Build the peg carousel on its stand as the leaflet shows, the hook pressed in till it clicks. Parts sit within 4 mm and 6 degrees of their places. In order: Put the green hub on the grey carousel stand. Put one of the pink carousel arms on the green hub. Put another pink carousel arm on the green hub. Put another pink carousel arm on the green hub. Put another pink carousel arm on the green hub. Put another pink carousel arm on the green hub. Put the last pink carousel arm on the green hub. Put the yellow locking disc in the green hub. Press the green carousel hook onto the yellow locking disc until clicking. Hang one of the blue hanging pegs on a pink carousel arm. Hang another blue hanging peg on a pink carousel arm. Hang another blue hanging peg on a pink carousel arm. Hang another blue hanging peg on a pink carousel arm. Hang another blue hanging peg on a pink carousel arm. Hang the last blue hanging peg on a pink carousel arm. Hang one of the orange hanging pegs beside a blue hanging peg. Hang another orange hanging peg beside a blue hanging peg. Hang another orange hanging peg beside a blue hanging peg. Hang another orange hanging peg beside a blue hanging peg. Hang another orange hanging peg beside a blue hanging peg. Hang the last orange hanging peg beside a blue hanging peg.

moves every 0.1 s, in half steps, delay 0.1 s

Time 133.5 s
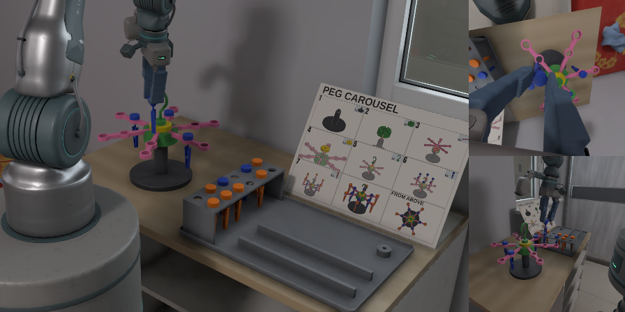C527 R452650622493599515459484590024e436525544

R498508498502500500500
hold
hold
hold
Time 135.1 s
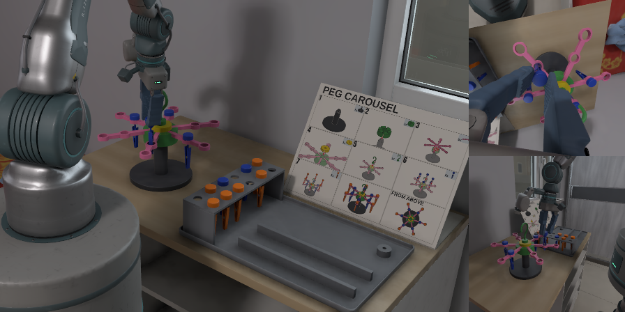C527 R452667623494599515459483590024e438531553

R501558496
R498540498
R498518498
hold
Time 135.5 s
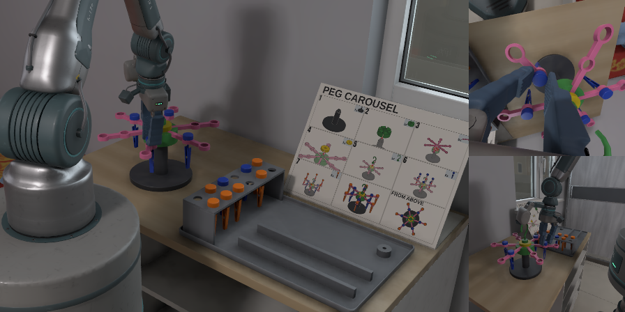C527 R452676622494599515459483590024e440535559

hold
R500498498
R500498498500502500508
hold
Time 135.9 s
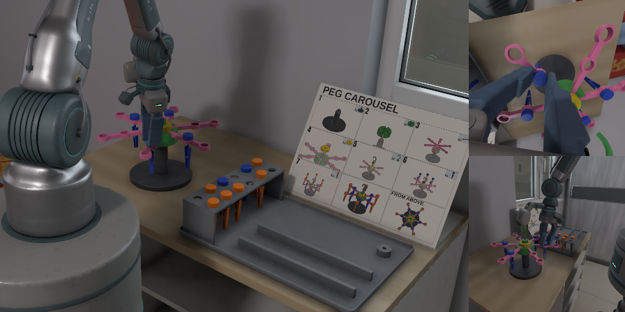C527 R452676622494599515460483590024e440535559

R500496498500500500500
hold
R500494498
R500468500
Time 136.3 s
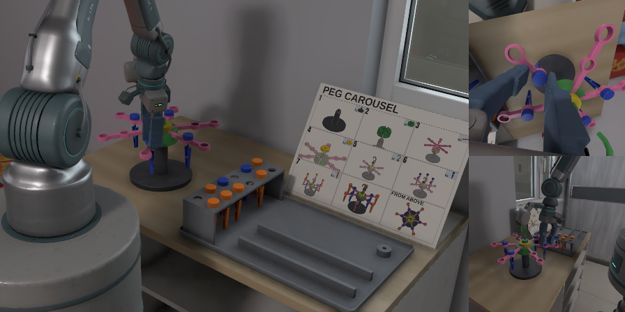C527 R452676622494599515460483590032e440535559

R502444500
R521444498500504500500
R546462492500510500500
R584484486498516500500
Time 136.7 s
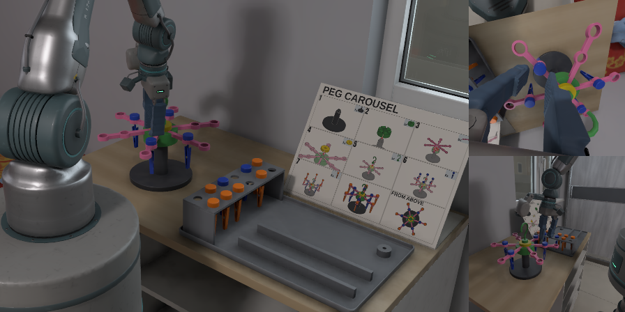C527 R457666622495599516463483591032e440531552

R611500479498522500500
R626512478498526500500
R630518476498528500500
R630526476498528500500
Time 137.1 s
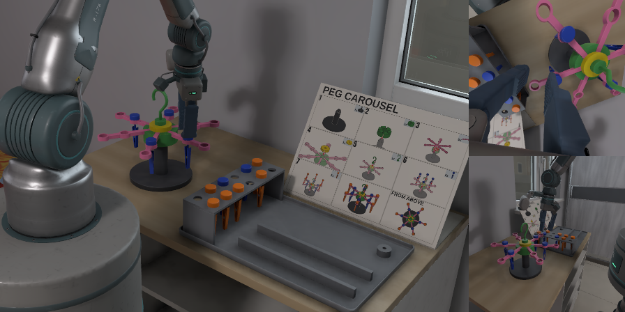C527 R482668618497599515480485597032e452534552

R628532478498526500500
R622538479498526498500
R607542480498524498500
R573544487500516498500
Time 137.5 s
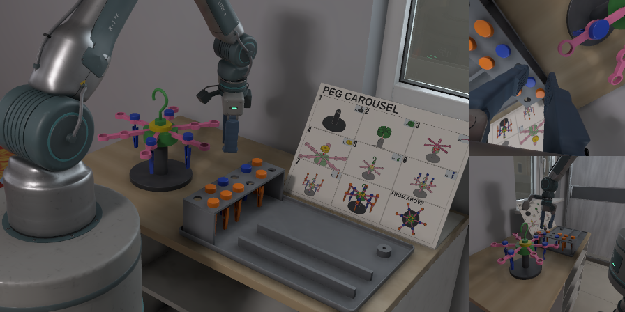C527 R508676614498599514498486599032e467543554

R540540493
R515524497
hold
hold
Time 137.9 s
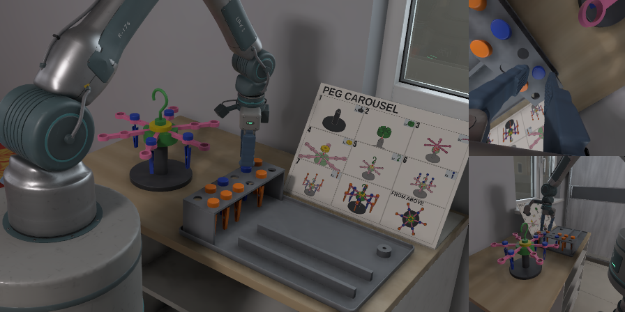C527 R514682613499599514501486599032e472547556

hold
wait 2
R496498499
R494498501
hold
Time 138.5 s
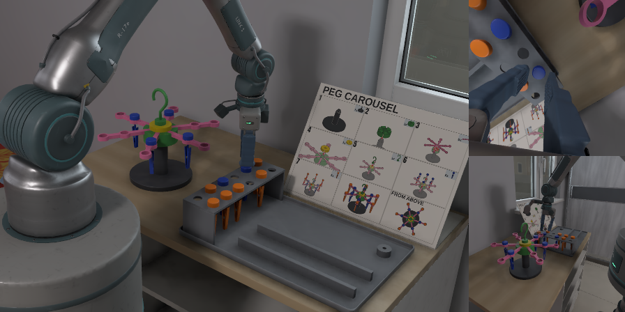C527 R513682613500599514501486599032e472547556

R496496499
hold
hold
R496512499
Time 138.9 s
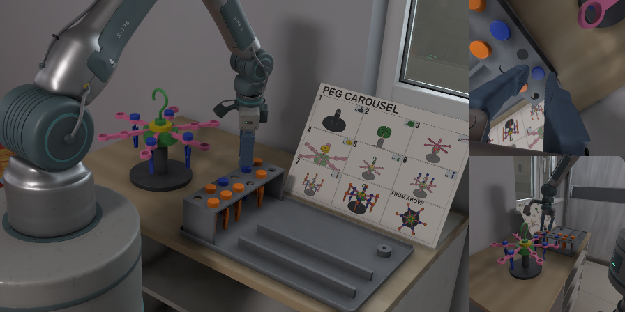C527 R513682613500599514501486599032e472547556

R496524501
R496532499
R498526498
R497516495
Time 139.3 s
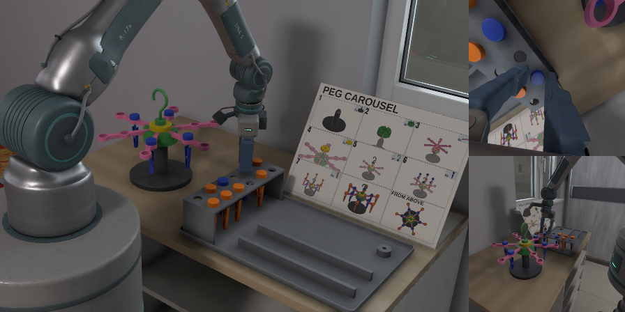C527 R513688614500599514501486599032e473550558

R498504498500502498500
R498498500
R498498500500500500500
hold
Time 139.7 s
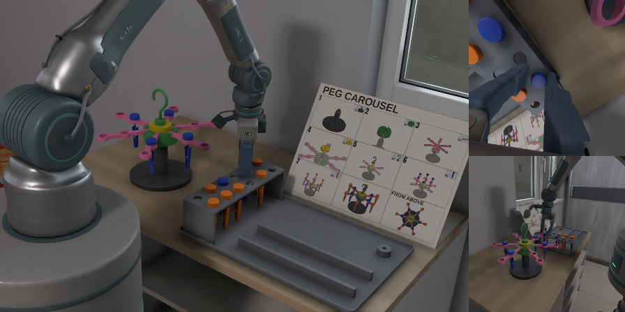C527 R513689613500599514501486599032e473551559

hold
R498498500500500500491
hold
hold
hold
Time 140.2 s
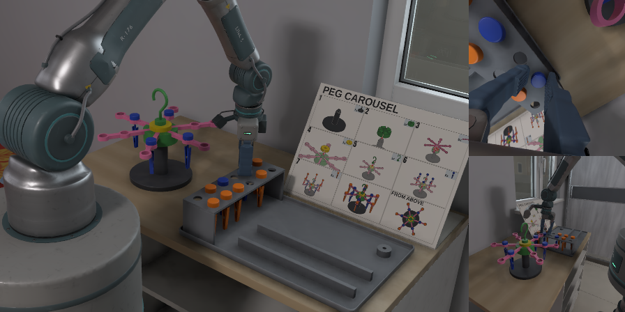C527 R513689613500599514501486599025e474551559

R498492500
R498466500
R498434500
R496406497
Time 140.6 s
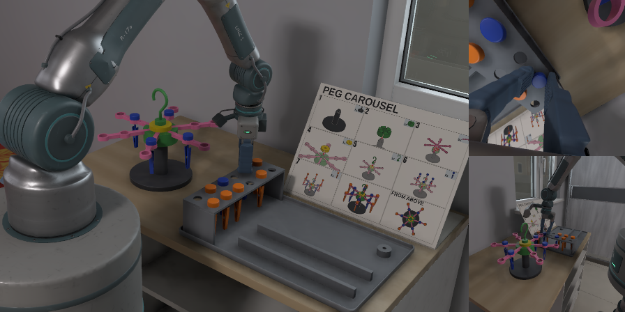C527 R513685614500599514501486599025e471547556

R496394497
R498390500
R497394504500498500500
R485416516500486500500
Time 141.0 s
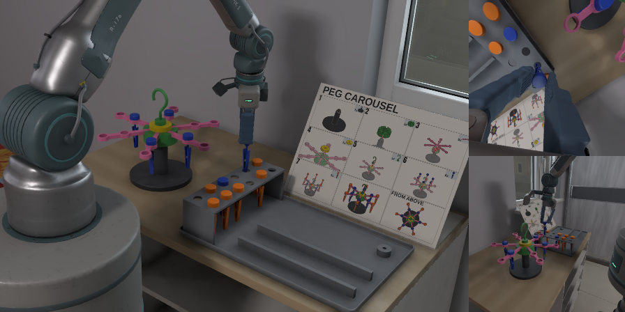C527 R512663613500599514501486599025e464536548

R468438533500470500500
R443456557500452500500
R427462579502438500500
R415468589502432502500
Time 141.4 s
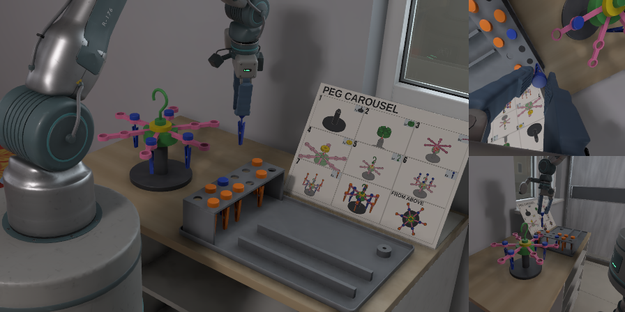C527 R504650622497599514475486596025e458535550

R413474590504430503500
R413484590504430503500
R415492589501432504500
R425504578501442504500
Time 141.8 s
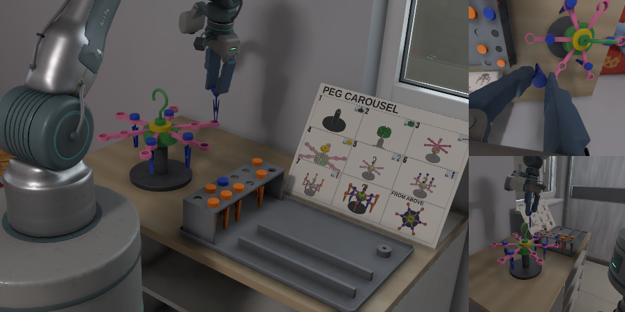C527 R486646642490599511431485571025e453540560

R443516561504456503500
R466526533504476503500
R486530512
R498522500
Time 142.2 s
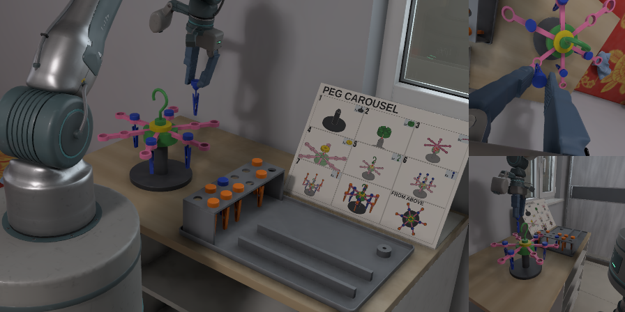C527 R475650653485599508415483550025e452547568

hold
hold
hold
hold
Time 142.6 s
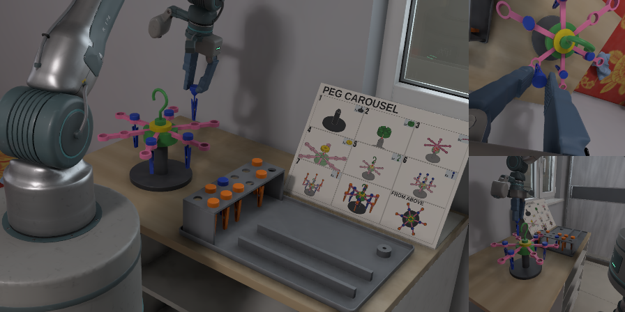C527 R475652653485598509415483550025e452547568

hold
R503498496
hold
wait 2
R499510496501500496500
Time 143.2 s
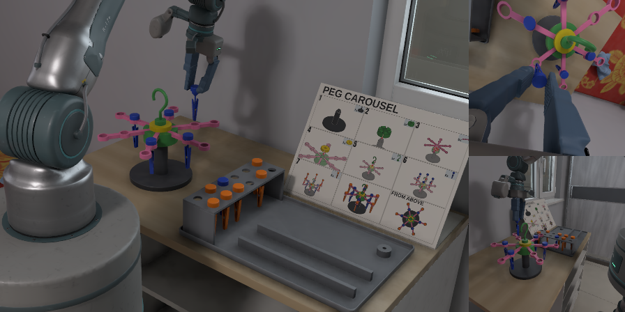C527 R476653653485598509415483550025e452547568

R499526496499502494500
R498548498
R498564498
R500574498
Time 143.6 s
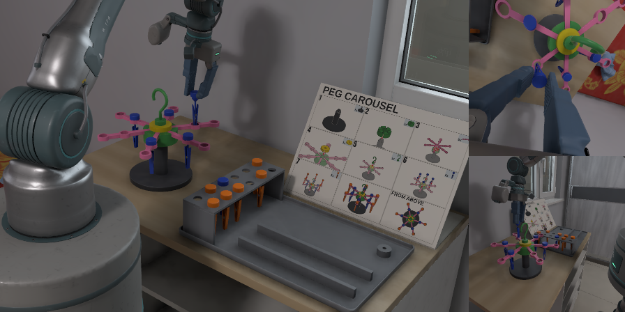C527 R476660653488599508415485551025e452550571

R500570498
R498556498
R498540498
R498520498
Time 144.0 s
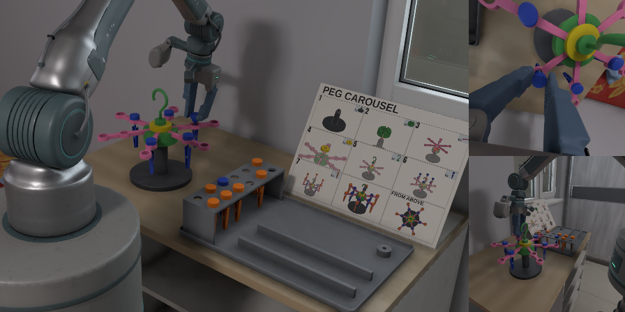C527 R476674653488599508415485551025e454556575

hold
hold
hold
hold
R500498498500500500508
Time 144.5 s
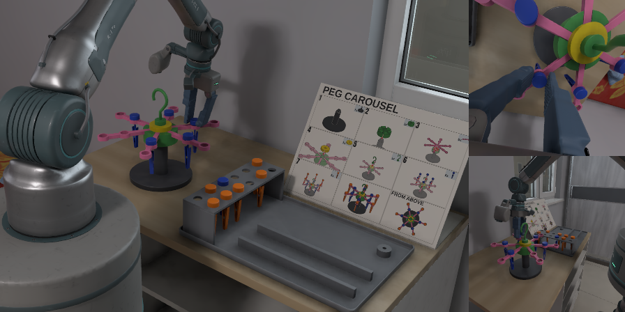C527 R476676653488599508415485551025e454556575

hold
hold
hold
R498480498
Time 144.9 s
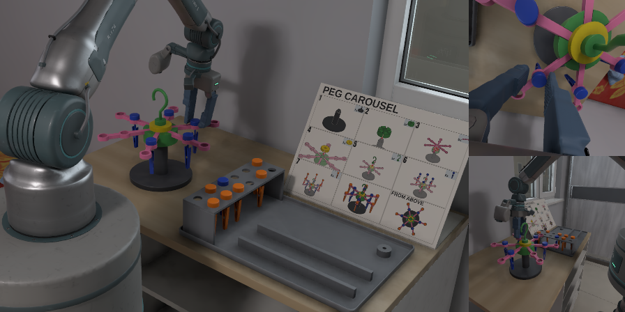C527 R476676653488599508415485551033e454556575

R496452499
R500440488502496500500
R507452463500488500500
R520474430500478500500
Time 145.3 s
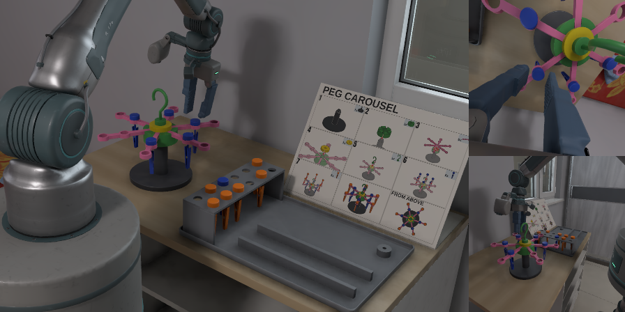C527 R476667650487599508413485548033e453550571

R532490400500468500500
R538504379498460500500
R539512369498458500500
R540522367498456500500
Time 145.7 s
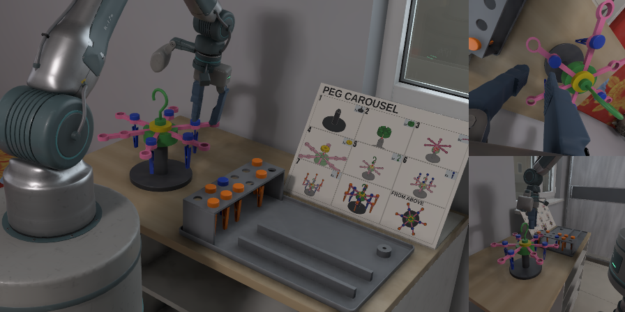C527 R484667626486599505404485523033e457542560

R540528367498456500500
R537534372496458499500
R535540382496460499500
R527544405498468500500
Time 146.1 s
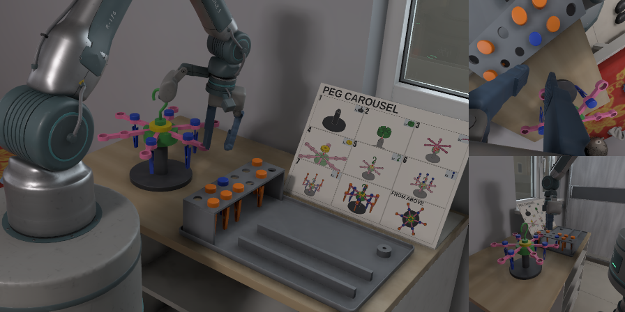C527 R492674600486599500401486493033e463538551

R517544438498482500500
R508534469498492500500
R502516488
hold
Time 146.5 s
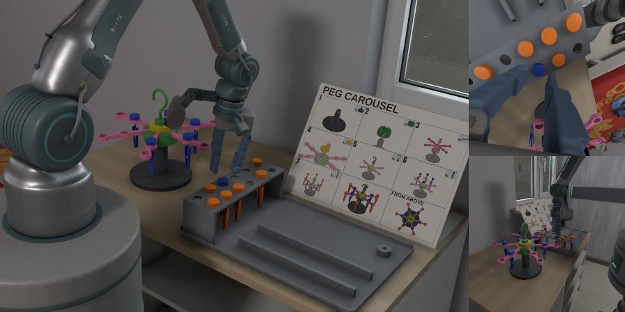C527 R495682592486599498402485484033e468541551

hold
R496498499
hold
hold
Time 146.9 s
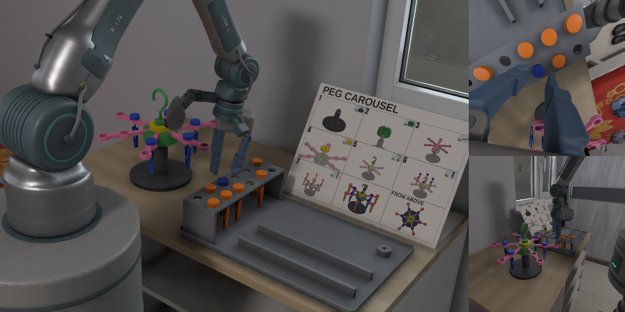C527 R495682591486599498402486484033e468541551

R496498501
hold
hold
hold
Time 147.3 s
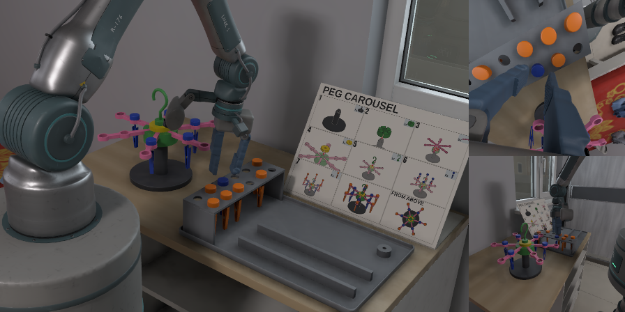C527 R495682592486599498402486484033e468541551

R498512498
R498526498
R500534498
R502528498500500498500
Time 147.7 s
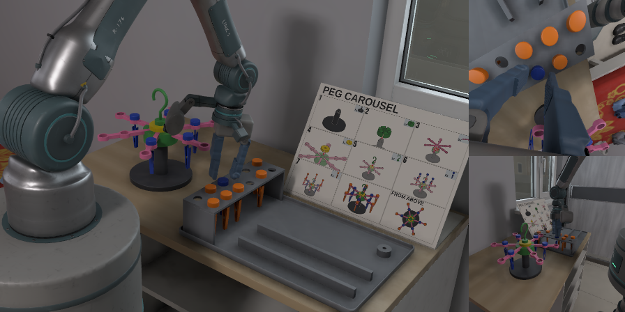C527 R495687592486599498402486484033e470543553

R500516498
hold
hold
R498500500500500500490
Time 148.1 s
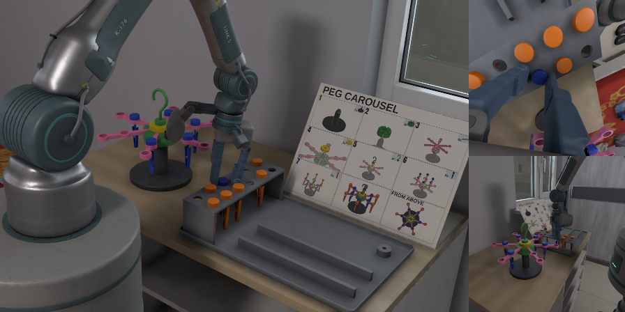C527 R495689592487599498402487484033e470545554

hold
hold
hold
R498480498
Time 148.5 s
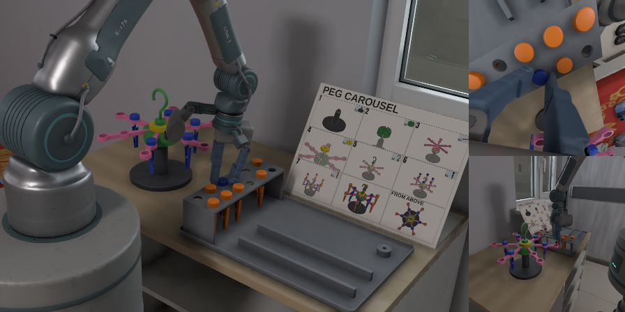C527 R495689592487599498402486484025e470545554

R498450498
R496418499
R496400499
R498392500
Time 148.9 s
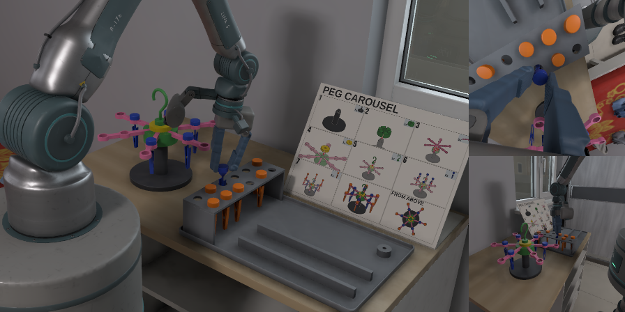C527 R495674592487599498402487484024e464536547

R500390500
R488404508500512502500
R468430523500532502500
R446454541498556500500
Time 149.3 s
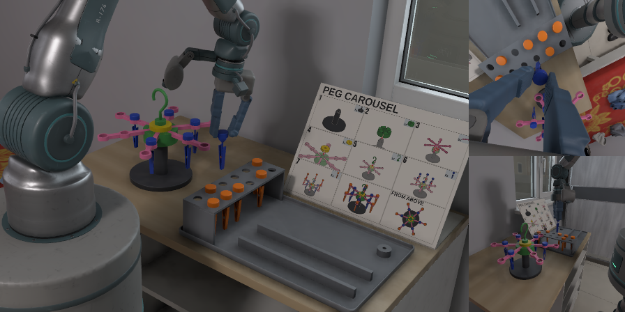C527 R493655594486599500401486494024e456528539

R427466554498576500500
R416472562500586502500
R413476566502590502500
R413480566502590500500
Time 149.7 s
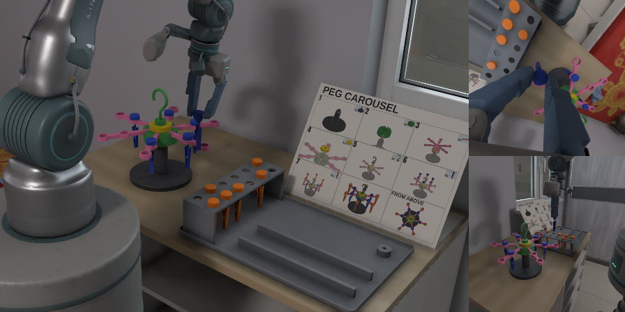C527 R476649606488599507415486551024e446525539

R415482566502590500500
R415486566504592501500
R415490566504592501500
R415492566504590501500
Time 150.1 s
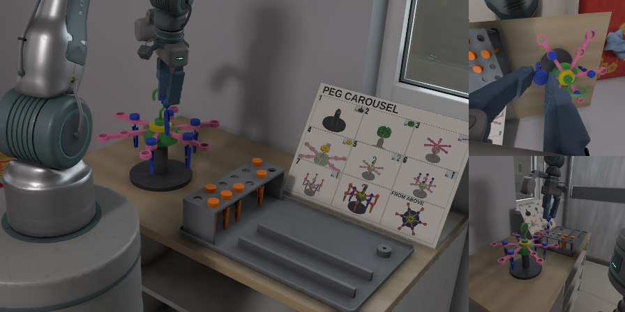C527 R458646620495599514465485593024e437524540

R417494565502588498500
R422502561502582498500
R427510558504572499500
R441520544504554501500
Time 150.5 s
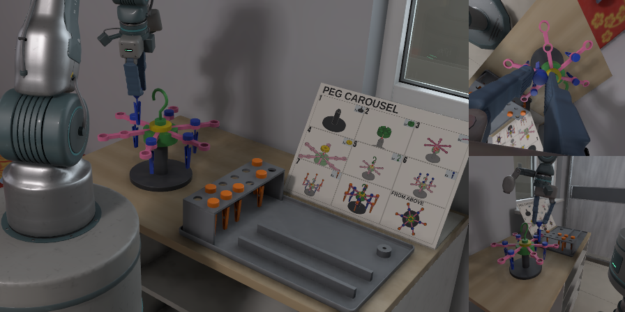C527 R441647634505599516523483596024e429526548

R466530522502528500500
R489530506
hold
R501502496
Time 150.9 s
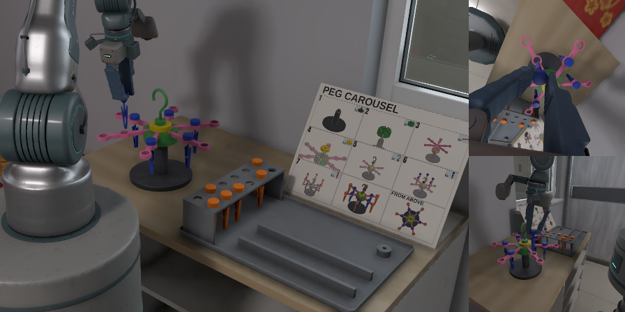C527 R437653637507599516535483592024e427529553

hold
hold
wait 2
R503496496
R505496495
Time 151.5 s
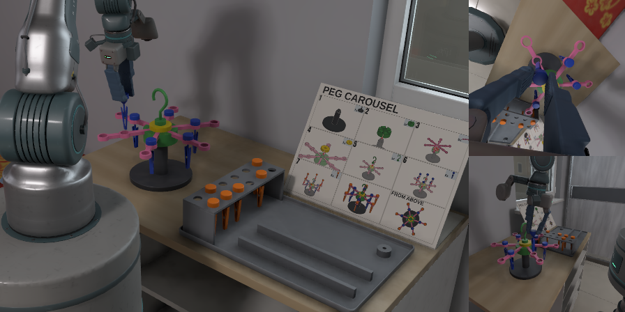C527 R437653637507599516534483592024e427529553

hold
hold
hold
R498498498498502502500
R496502499497502504500
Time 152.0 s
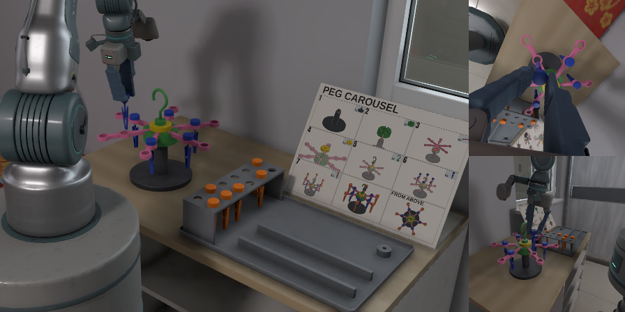C527 R437653637506599516535483592024e427529553

R496510499
R498522498
R499544496
R501564496
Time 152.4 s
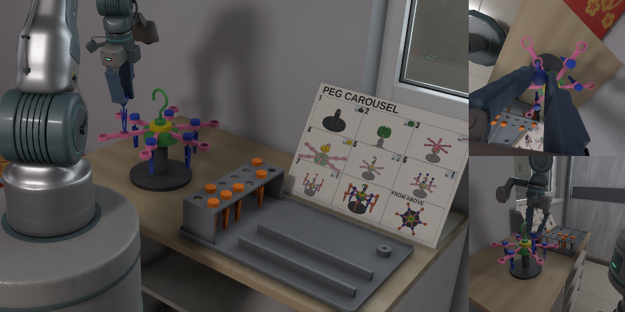C527 R436656637505599515535485592024e427532556

R501574496
R501572496
R501558496
R501540496
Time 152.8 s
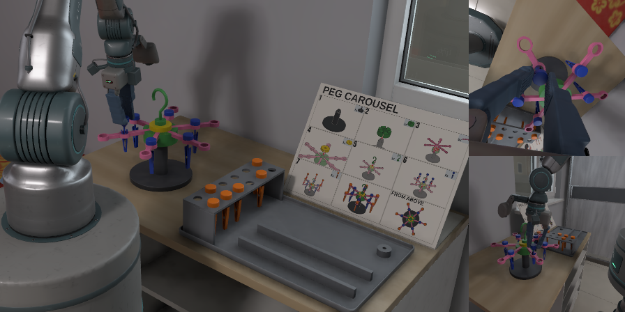C527 R436672637505599514536485592024e428538565

R501518496
hold
hold
hold
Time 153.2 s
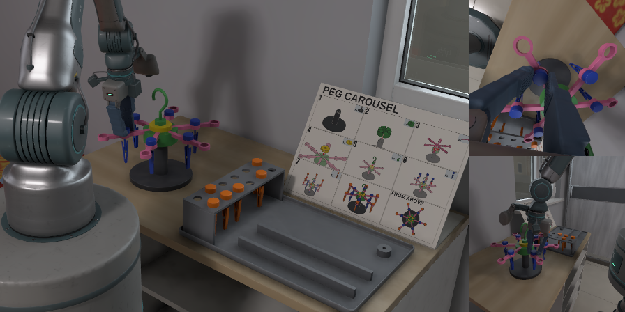C527 R436676637505599515535485592024e428539566

hold
R500496498500500500508
hold
hold
hold
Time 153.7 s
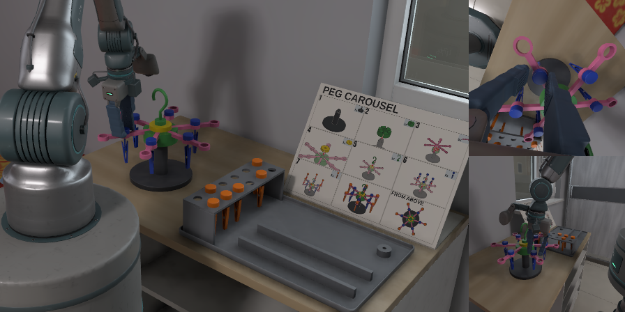C527 R436676637505599514535485592033e428539566

R502482498
R502454500
R512440492500504500500
R529452473500510500500
